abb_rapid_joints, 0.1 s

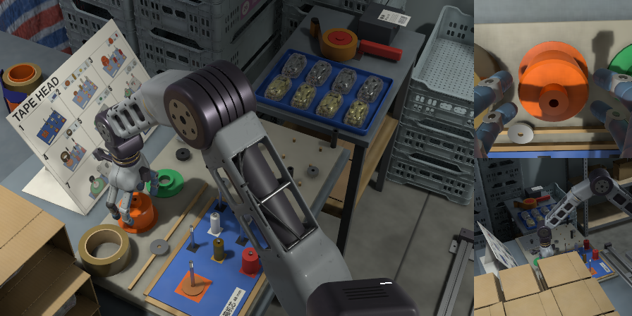R joints 21 40 95 0 44 69, 865 -210 74, 1 0 -100, 0 -100 0, 79, tips 18 -47 147, 18 47 147, -18 48 146, -18 -47 146. Torso joints 334. Base. Camera 232 489 1169, 32 -61 -72, -89 -46 0
MoveAbsJ [20.6,39.9,95.5,-0.1,44.2,69.3], vmax, fine, tool0;
g_MoveTo 78.7;
Set_thumb [18.4,-47.3,146.7];
Set_index [18.4,47.4,146.5];
Set_middle [-18.4,47.9,146.2];
Set_ring [-18.4,-47.2,146.4];
Set_torso [334.4];
Set_base [0.0,0.0,0.0];

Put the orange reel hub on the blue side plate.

MoveAbsJ [20.6,40.9,95.8,-0.1,42.8,69.3], vmax, fine, tool0;
g_MoveTo 78.4;
Set_thumb [18.5,-48.1,146.5];
Set_index [18.4,47.0,146.5];
Set_middle [-18.4,47.9,146.1];
Set_ring [-18.4,-47.2,146.3];
Set_base [0.0,0.1,0.0];
